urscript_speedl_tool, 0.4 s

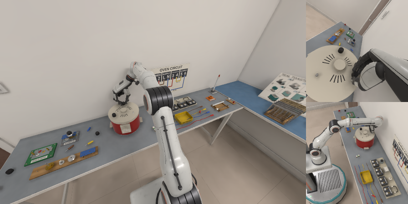R -238 505 648, 0 100 0, -97 0 -26, 17, tips 22 46 176, 34 85 178, 9 85 178, -14 61 79, -31 59 72. Camera 682, 0 61 79, 100 0 0

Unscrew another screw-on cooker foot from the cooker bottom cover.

speedl(in_tool([-0.001, 0.000, 0.000, 0.00, -0.01, -0.31]), a=5)
rq_move(220)
set_thumb([0.000, -0.039, 0.010])
set_index([0.003, 0.020, 0.005])
set_middle([0.001, 0.022, 0.008])
set_ring([0.000, 0.000, 0.000])
set_little([0.000, 0.000, 0.000])
